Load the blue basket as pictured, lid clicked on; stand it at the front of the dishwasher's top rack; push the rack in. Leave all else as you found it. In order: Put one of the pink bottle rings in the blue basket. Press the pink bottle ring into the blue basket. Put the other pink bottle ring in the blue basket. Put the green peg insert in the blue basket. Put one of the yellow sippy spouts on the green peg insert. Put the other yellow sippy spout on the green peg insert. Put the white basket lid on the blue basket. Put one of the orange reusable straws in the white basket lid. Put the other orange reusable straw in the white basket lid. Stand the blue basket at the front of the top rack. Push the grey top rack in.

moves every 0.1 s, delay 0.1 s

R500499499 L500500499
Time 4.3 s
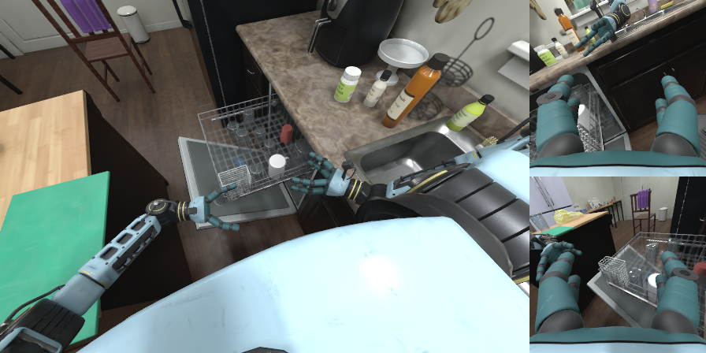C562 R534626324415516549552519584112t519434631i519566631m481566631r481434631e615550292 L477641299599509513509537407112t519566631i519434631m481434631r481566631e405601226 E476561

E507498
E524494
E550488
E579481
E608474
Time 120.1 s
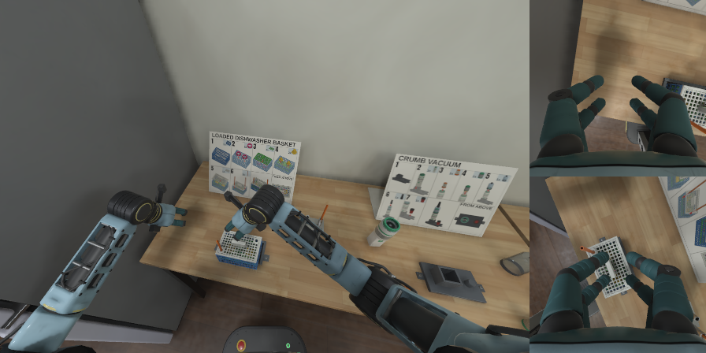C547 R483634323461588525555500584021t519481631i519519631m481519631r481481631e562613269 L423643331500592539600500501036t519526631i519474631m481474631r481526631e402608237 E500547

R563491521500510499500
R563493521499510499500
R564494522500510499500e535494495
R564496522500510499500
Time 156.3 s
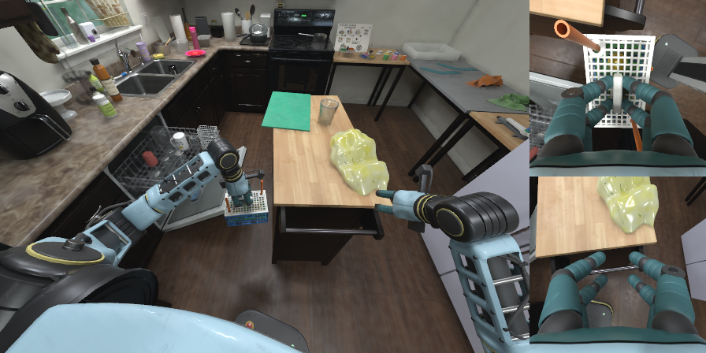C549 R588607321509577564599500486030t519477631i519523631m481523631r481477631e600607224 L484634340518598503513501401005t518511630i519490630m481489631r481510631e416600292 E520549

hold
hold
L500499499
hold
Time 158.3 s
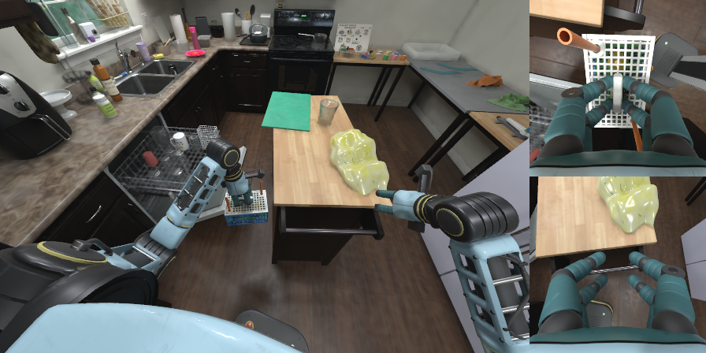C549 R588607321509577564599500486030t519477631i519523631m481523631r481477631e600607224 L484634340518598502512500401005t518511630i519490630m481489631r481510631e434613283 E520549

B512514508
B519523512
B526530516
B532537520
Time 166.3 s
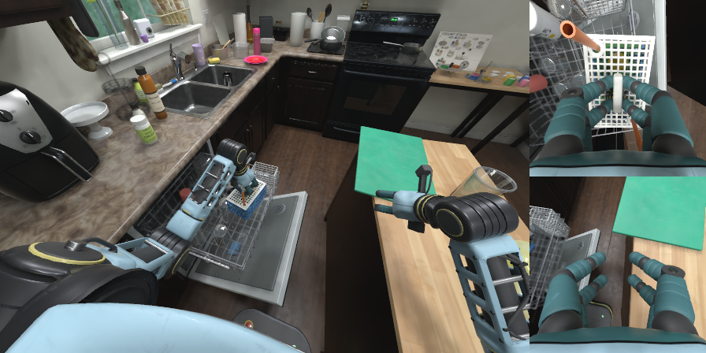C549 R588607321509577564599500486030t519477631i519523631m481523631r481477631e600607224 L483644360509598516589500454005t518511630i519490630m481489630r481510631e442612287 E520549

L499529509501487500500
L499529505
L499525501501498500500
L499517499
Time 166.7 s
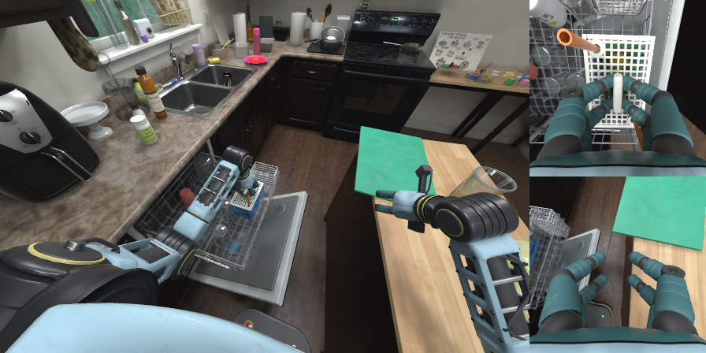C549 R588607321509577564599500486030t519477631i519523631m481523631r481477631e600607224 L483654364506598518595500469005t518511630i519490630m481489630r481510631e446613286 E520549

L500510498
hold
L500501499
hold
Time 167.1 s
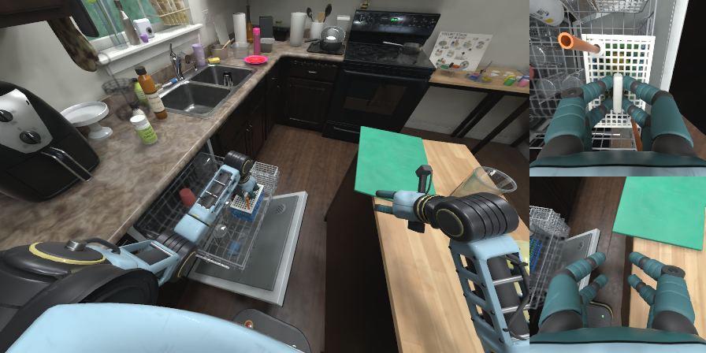C549 R588607321509577564599500486030t519477631i519523631m481523631r481477631e600607224 L483658364506598518595500469005t518511630i519490630m481489630r481510631e446613285 E520549

hold
hold
hold
hold
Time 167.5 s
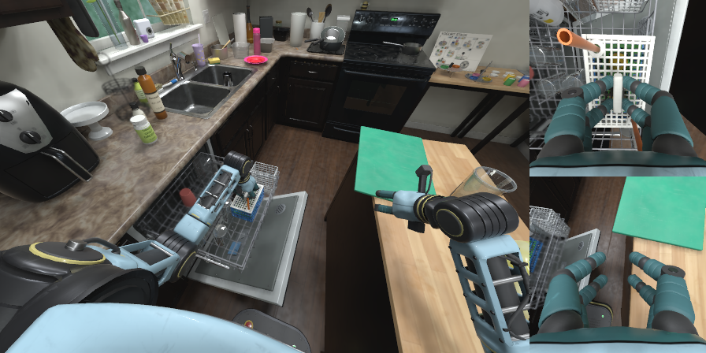C549 R588607321509577564599500486030t519477631i519523631m481523631r481477631e600607224 L483658364506598518595500469005t518511630i519490630m481489630r481510631e446613285 E520549

hold
hold
L500508499
L500519499
L500529499
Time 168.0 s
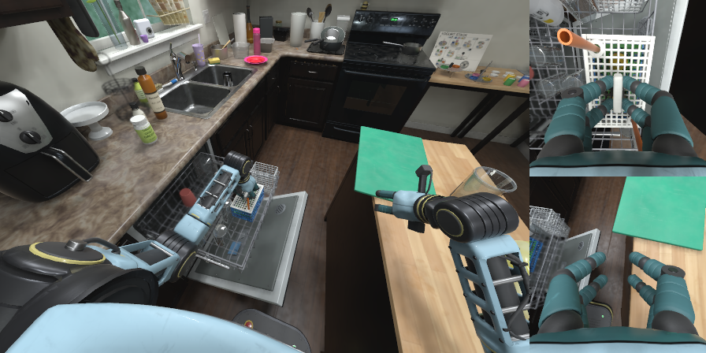C549 R588607321509577564599500486030t519477631i519523631m481523631r481477631e600607224 L483658364506598518595500469005t518511630i519490630m481489630r481510631e446613285 E520549

L500534499
L500537499
L500538499
L500538498
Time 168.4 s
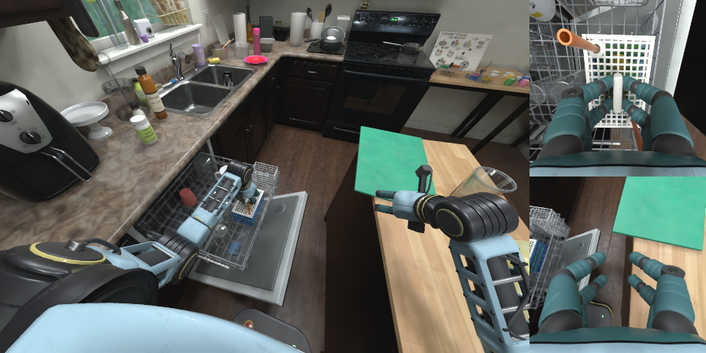C549 R588607321509577564599500486030t519477631i519523631m481523631r481477631e600607224 L483670364506598518595500469005t518511630i519490630m481489630r481510631e447614285 E520549

L500537498
L500534498
L499530499
L499524499501499500500
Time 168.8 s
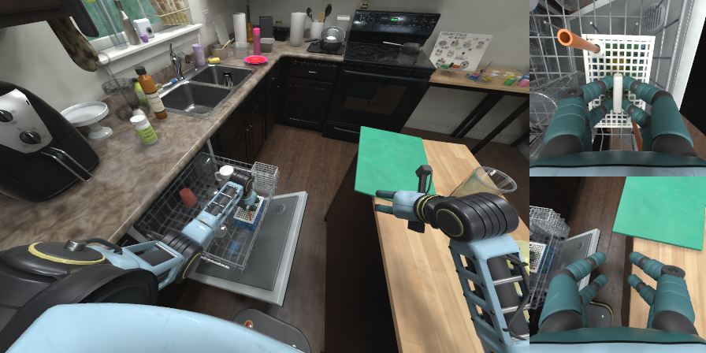C549 R588607321509577564599500486030t519477631i519523631m481523631r481477631e600607224 L483683364506598518595500469005t518511630i519490630m481489630r481510631e449613285 E520549

L499519499
L500513499
L500509499
L500505499
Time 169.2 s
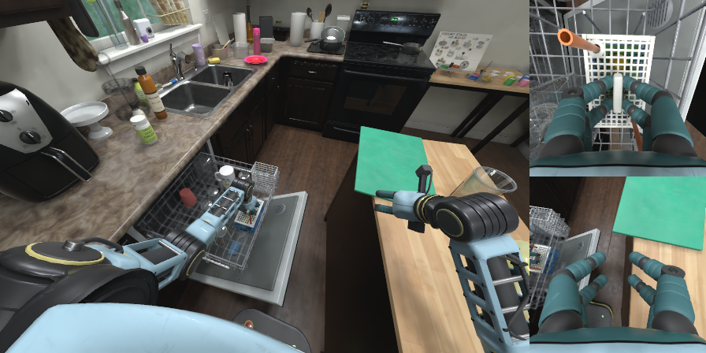C549 R588607321509577564599500486030t519477631i519523631m481523631r481477631e600607224 L483691364506598518595500470005t518511630i519490630m481489630r481510631e451613286 E520549

L499503498
Lt501475485i499542462m499540468r499462472
Li499542463m499540468r499462473
hold
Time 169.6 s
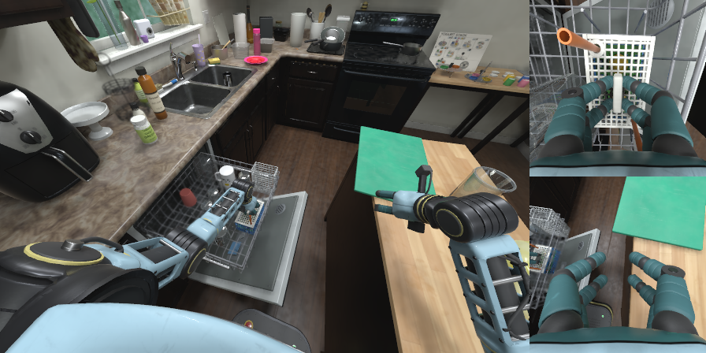C549 R588607321509577564599500486030t519477631i519523631m481523631r481477631e600607224 L483692364506598518595500470005t519511630i519490630m481489631r481510631e452612287 E520549

hold
L500503498t500486494i499525485m499523487r499479489
Lt499500500i500500499m500499500r500500499
Lt500502500i500498500m500498500r500502500
Lt500504500i500496500m500496500r500504500
Lt500507500i500494500m500493500r500509500
Lt500508501i500493500m500492501r500511501
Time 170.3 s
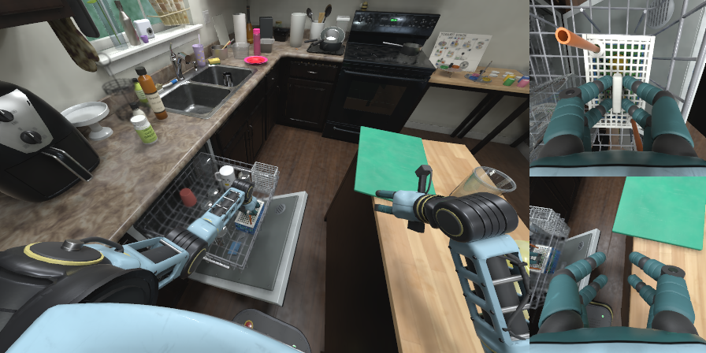C549 R588607321509577564599500486030t519477631i519523631m481523631r481477631e600607224 L483692364506598518595500470010t519513630i519486631m481487630r481511630e452612288 E520549

L499502499t500505501m500491501r500512501
Lm500491502r500512502
Li500499500m500491502r500511502
Lm500492502
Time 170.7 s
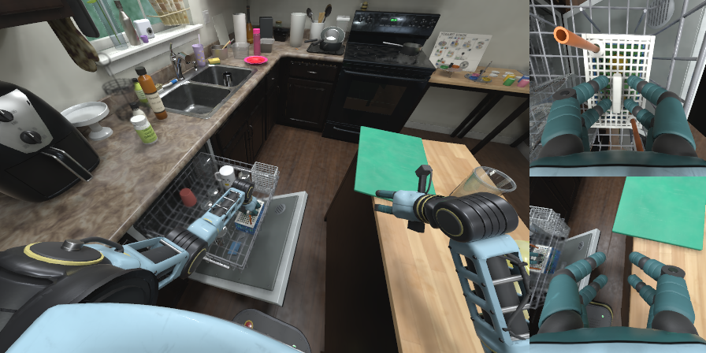C549 R588607321509577564599500486030t519477631i519523631m481523631r481477631e600607224 L483692364506598518595500470024t519520631i519480631m481482630r481518630e452612288 E520549

L499493499m500492502r500508502
L499478499e490503496
L500462498m500497501r500503501
L500454496m500503500r500496500
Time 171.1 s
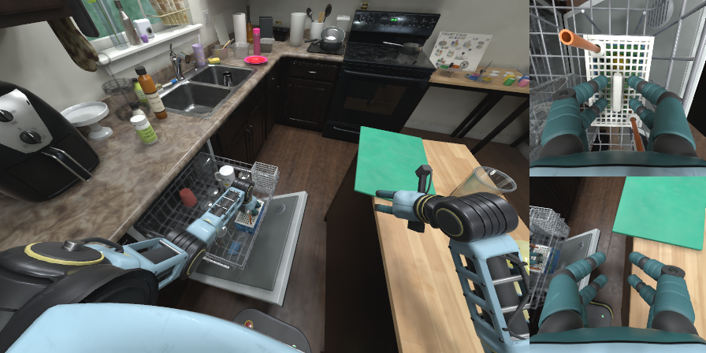C549 R588607321509577564599500486030t519477631i519523631m481523631r481477631e600607224 L483690364506598518595500470024t519520631i519480631m481476632r481525631e451613286 E520549

L503456486500501503500m500505499r500494499
L509464470500503508500
L515475453500504514500
L519484441500505517500
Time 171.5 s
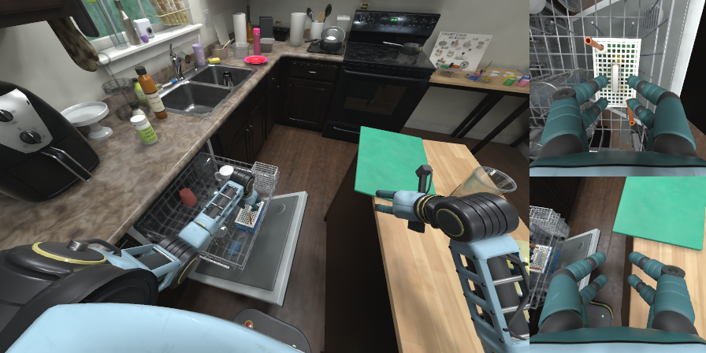C549 R588607321509577564599500486030t519477631i519523631m481523631r481477631e600607224 L484675360503598519595503469024t519520631i519480631m481478631r481522631e447615282 E520549

L520491434500505519500r500499500
L521493432501506520500e506508474
L521494432501506520500e508506476
L521494432501506520500e512505478
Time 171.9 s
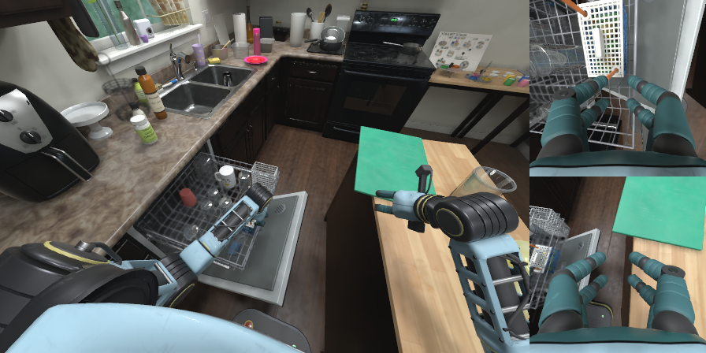C549 R588607321509577564599500486030t519477631i519523631m481523631r481477631e600607224 L490671340484597521590523463024t519520631i519480631m481479631r481520631e448619272 E520549

L519501435500505519500e515504480
L516512441500504518500
L510525455500503514500
L503536473
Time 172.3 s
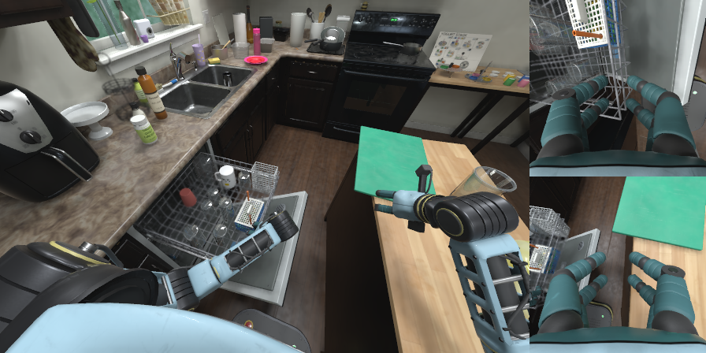C549 R588607321509577564599500486030t519477631i519523631m481523631r481477631e600607225 L497671319465591523580542458024t519520631i519480631m481480631r481520631e451620265 E520549

L498540488
L496536496
L496527499
L497517500
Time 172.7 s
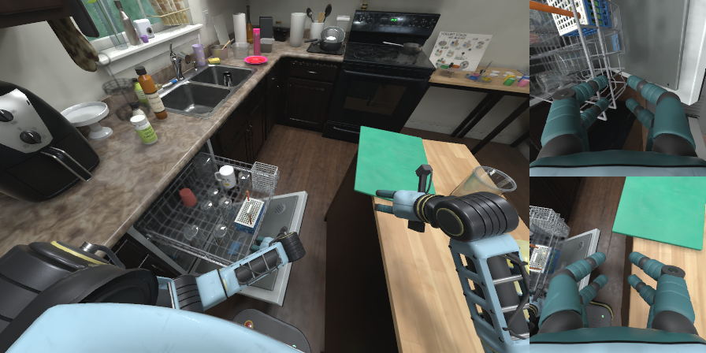C549 R588607321509577564599500486030t519477631i519523631m481523631r481477631e600607225 L497683312458588524576548457024t519520631i519480631m481480631r481520631e455620262 E520549

L498509500
hold
hold
hold
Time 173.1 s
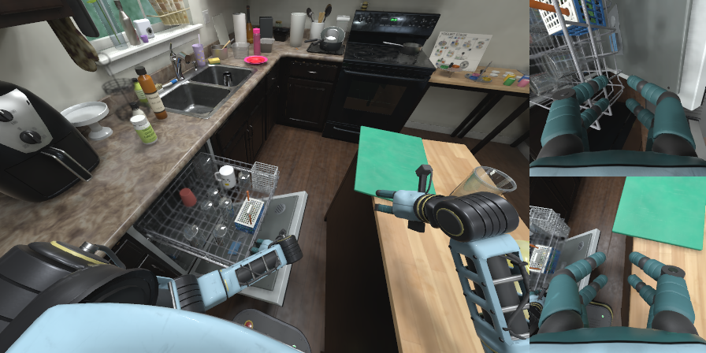C549 R588607321509577564599500486030t519477631i519523631m481523631r481477631e600607225 L497688312459588524576548457024t519520631i519480631m481480631r481520631e455620262 E520549

hold
hold
hold
L498500500
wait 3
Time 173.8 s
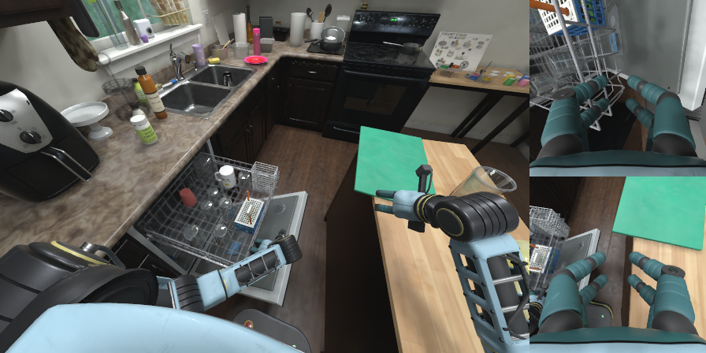C549 R588607321509577564599500486030t519477631i519523631m481523631r481477631e600607224 L496688312459588524576548456024t519520631i519480631m481480631r481520631e455620262 E520549

L493499501500501501500t500495500i500504500m500505500r500496500
L486499503
L480499506501501501500t500495500i500504500r500496500
L476499508501500502500t500495500i500504500m500505500r500496500
L472499509502501503500t500495500i500504500m500504500r500496500e481500504
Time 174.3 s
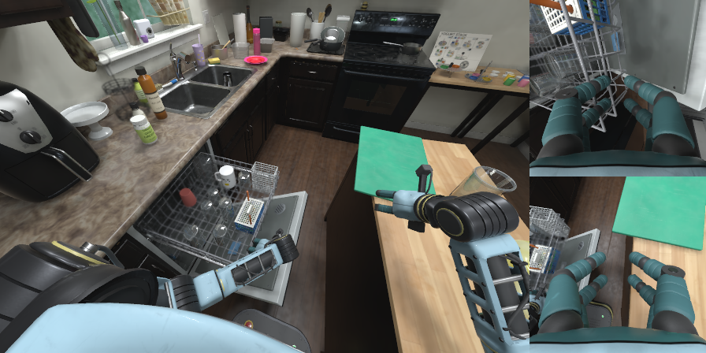C549 R588607321509577564599500486030t519477631i519523631m481523631r481477631e600607225 L493688313458588524576548456016t519515631i519483631m481484631r481517631e452620262 E520549

L466500510502501504500t500495500i500504500m500501502r500496500
L458501513503502505500t500495500i500504500m500500502r500496500
L452501515504502506500t500495500i500504500m500500502r500496500
L447501517505502507500t500495500i500504501m500500503r500496501
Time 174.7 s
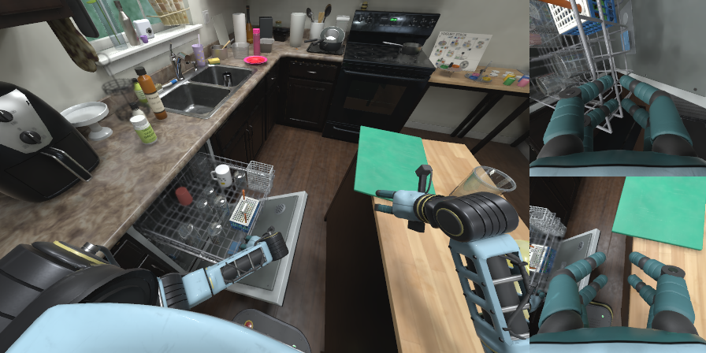C549 R588607321509577564599500486030t519477631i519523631m481523631r481477631e599607225 L483687317455585527573552456006t519510631i519487631m481495629r481513631e445620263 E520549

L446500518505502507500t500496500i500504500m500499503r500496500
L445500518505502507500i500505500m500499502r500495500e467493504
L446500518505502507500i500506500r500493499e468492505
L446500518505502507500t500492496i500512495m500507497r500486494e469491505
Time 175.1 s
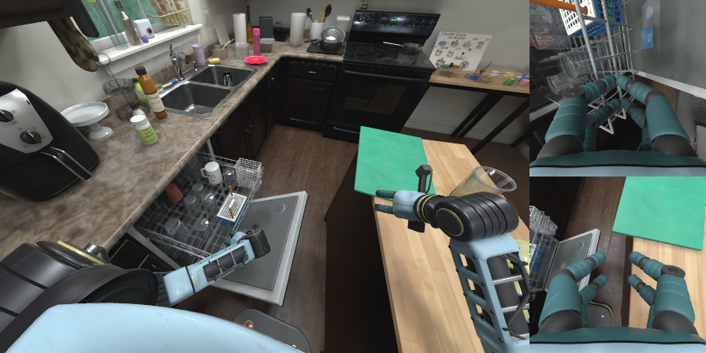C549 R588607321509577564599500486030t519477631i519523631m481523631r481477631e600607225 L466687323449580532568560457000t519505632i519491631m481498629r481511632e434619263 E520549

L446500518505502508500t500488494i500517491m500513493r500481490
L446499518505502508500t500495498i500506497m500503499r500492496
L446499517505502508500t500497499i500504498m500501500r500493497
L446499517505502507500m500499500r500493497
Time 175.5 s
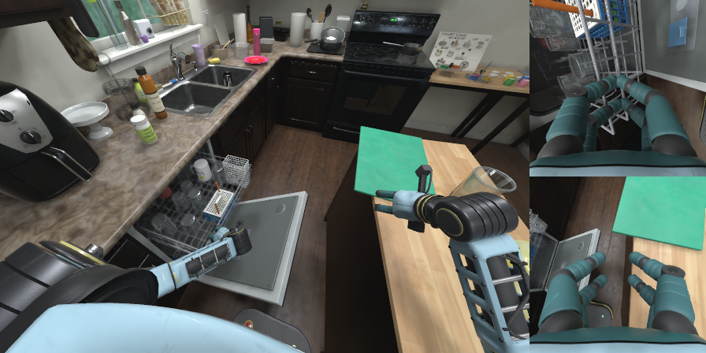C549 R588607321509577564599500486030t519477631i519523631m481523631r481477631e600607224 L448687329444573538561568459000t519504631i519493631m481500629r481510632e425616264 E520549

L446499517505502507500t500497498
L447499518505502507500r500493497e477488506
L447499518505502508500i500504498e479488507
L447499518505502508500e481488507
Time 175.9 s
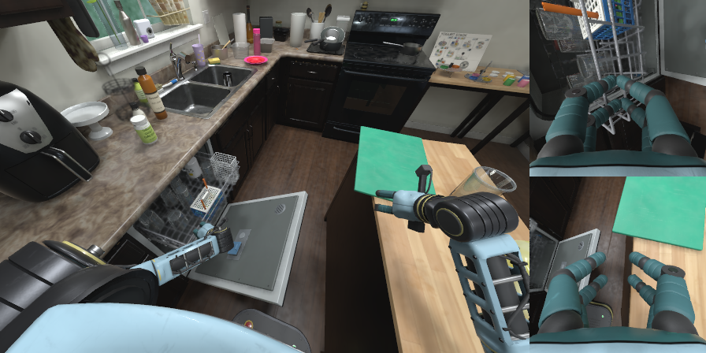C549 R588607321509577564599500486030t519477631i519523631m481523631r481477631e600607224 L431687334439566543555575462000t519505631i519492631m481499629r481511632e417613264 E520549

L447499517505502507500t500497499m500499500
L447499517505502507500r500494497
L447499516505502507500t500498499i500504498
L447499517506502507500
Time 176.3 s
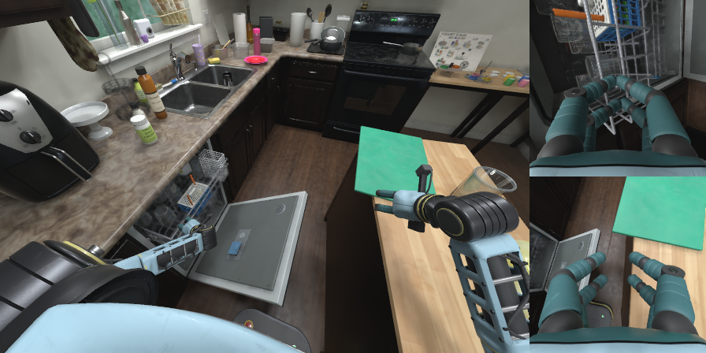C549 R588607321509577564599500486030t519477631i519523631m481523631r481477631e600607224 L413687341434558548547581466000t519505631i519492631m481499628r481511632e411609266 E520549

L448499516506502507500m500498501
L453499515505502507500m500498501
L459499513504502506500m500498501r500494498
L465499511504502505500r500495498
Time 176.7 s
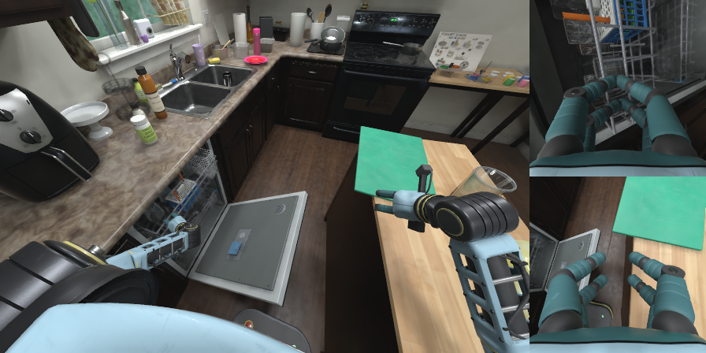C549 R588607321509577564599500486030t519477631i519523631m481523631r481477631e600607224 L396686346431550553539587470000t519505631i519492631m481499628r481511631e408606268 E520549

L469499509503502504500
L474499508503501503500
L478499507m500498501e500497508
L481499506501501502500e500497508
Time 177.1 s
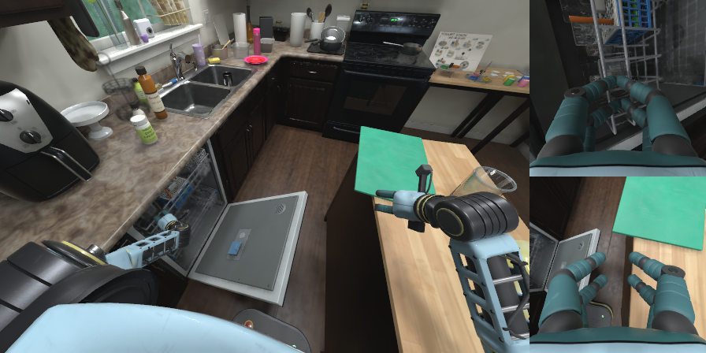C549 R588607321509577564599500486030t519477631i519523631m481523631r481477631e600607224 L385686350429544556534590473000t519505631i519492631m481499628r481511631e408606270 E520549

L482499505501501502500
L484499504t500498499
L487499503501500501500i500503498m500498501
L491499502
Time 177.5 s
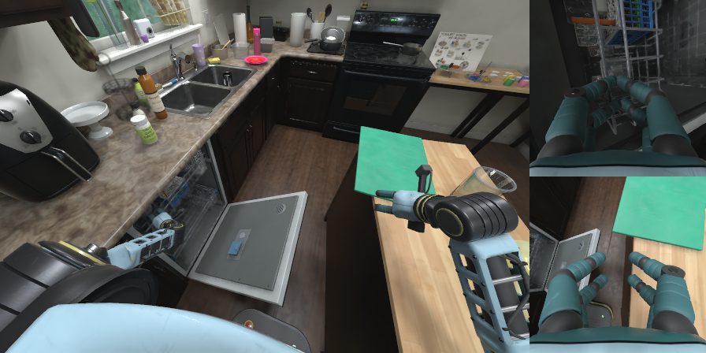C549 R588607321509577564599500486030t519477631i519523631m481523631r481477631e600607224 L379686352429541557532591474000t519505631i519492631m481499628r481511631e408605272 E520549

L492500501m500496502r500495498
Lr500495498
hold
hold
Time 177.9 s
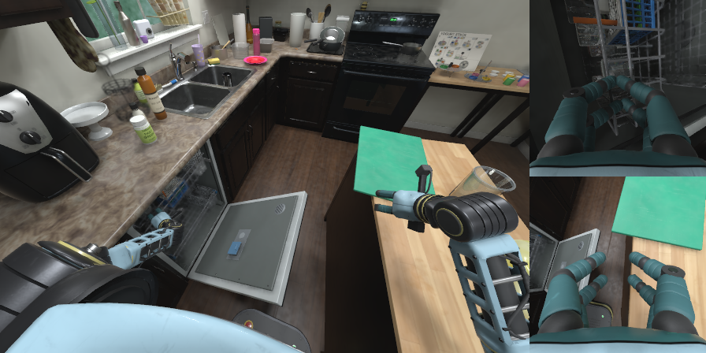C549 R588607321509577564599500486030t519477631i519523631m481523631r481477631e599607225 L377686353429541557532591474000t519505631i519492630m481501626r481512631e407605273 E520549

L513501494499500498500t500501499i500501499m500492503r500498499
L533501487497499496500t500513501i500490501m500480505r500509501
L552500481495499494500t500526501i500477501m500467505r500522501
L560498478494498493500t500527501i500475501m500469502r500525501
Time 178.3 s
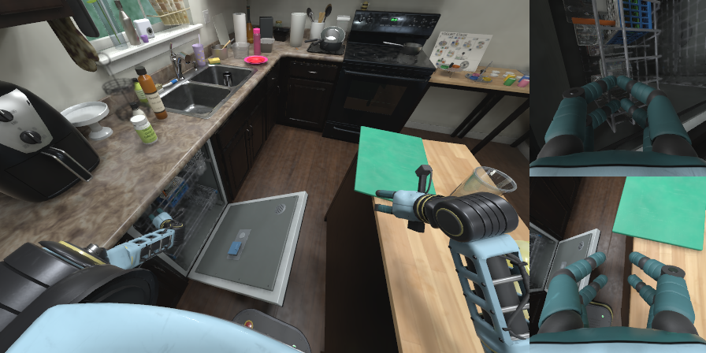C549 R588607321509577564599500486030t519477631i519523631m481523631r481477631e600607224 L382686351429543556534590473001t519507630i519491630m481494628r481512631e408605271 E520549

L562493478494498493500m500479501r500518500e500503491
L562488478494498492500r500508499
L561480479494498492500m500497500
L559475479494498492500i500499500
